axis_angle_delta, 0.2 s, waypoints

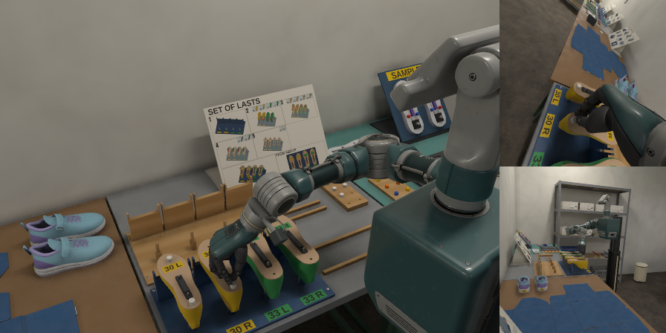R 402 195 144, 0 0 -100, 38 92 0, 0, tips 15 41 125, 24 51 126, 6 53 125, -10 40 66, -22 39 59. Base. Camera -223 546 880, 71 -46 -53, -56 -83 -3

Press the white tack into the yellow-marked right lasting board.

position: 0.0 0.0 -0.2; thumb: 0.1 1.0 -0.3; index: -0.1 -0.5 -0.3; middle: 0.0 -0.5 -0.2; ring: 0.0 0.0 -0.3; little: 0.1 0.0 -0.3
base: 0.0 0.0 0.0
